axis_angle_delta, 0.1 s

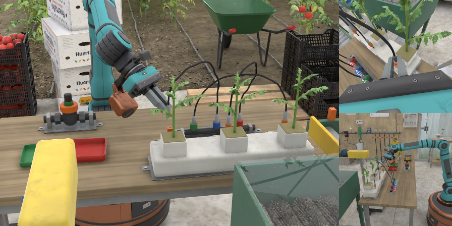R 817 363 170, 36 68 -63, 89 -46 0, 11. Camera 1975 479 705, -90 -8 -43, -9 100 -1

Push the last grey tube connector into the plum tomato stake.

position: 0.2 0.2 -0.5; rotation: 0.92 -0.39 -0.07 1.4; gripper: 0.0
